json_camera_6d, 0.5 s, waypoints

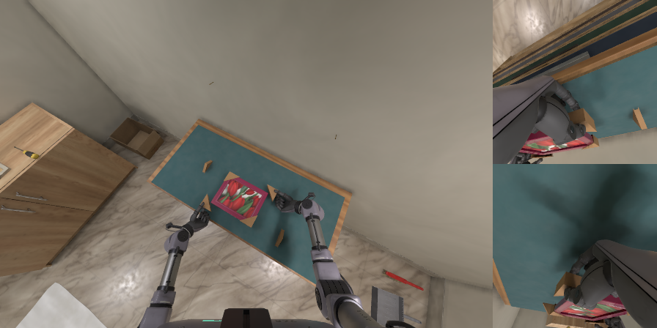R 158 161 900, -77 -56 29, -11 58 81, 10, tips 16 28 124, 22 60 125, 5 45 63, -12 43 56, -28 40 51. L -224 224 874, 38 -84 39, -22 -49 -84, 10, tips 15 -27 124, 22 -60 125, 5 -45 62, -12 -43 56, -28 -40 51. Base. Head 0 67. Camera 956, 0 -39 -92
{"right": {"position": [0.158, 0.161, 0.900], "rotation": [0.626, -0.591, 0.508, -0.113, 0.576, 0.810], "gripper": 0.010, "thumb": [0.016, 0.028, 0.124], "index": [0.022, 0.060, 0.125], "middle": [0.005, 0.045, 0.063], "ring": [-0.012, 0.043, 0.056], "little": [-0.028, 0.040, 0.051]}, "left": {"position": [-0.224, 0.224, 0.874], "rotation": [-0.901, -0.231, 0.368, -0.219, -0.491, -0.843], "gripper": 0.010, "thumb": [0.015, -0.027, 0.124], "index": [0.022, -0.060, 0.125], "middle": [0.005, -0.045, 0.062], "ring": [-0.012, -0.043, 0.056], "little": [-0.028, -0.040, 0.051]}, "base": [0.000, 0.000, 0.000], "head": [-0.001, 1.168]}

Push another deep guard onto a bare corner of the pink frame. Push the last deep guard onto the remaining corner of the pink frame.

{"right": {"position": [0.149, 0.164, 0.900], "rotation": [0.627, -0.590, 0.508, -0.112, 0.578, 0.808], "gripper": 0.000, "thumb": [0.018, 0.040, 0.120], "index": [0.021, 0.048, 0.121], "middle": [0.005, 0.044, 0.063], "ring": [-0.012, 0.043, 0.056], "little": [-0.027, 0.040, 0.051]}, "left": {"position": [-0.214, 0.222, 0.875], "rotation": [-0.901, -0.230, 0.369, -0.219, -0.492, -0.842], "gripper": 0.000, "thumb": [0.018, -0.040, 0.121], "index": [0.021, -0.047, 0.120], "middle": [0.005, -0.045, 0.062], "ring": [-0.012, -0.043, 0.056], "little": [-0.028, -0.040, 0.051]}, "base": [0.000, 0.000, 0.000], "head": [0.000, 1.168]}
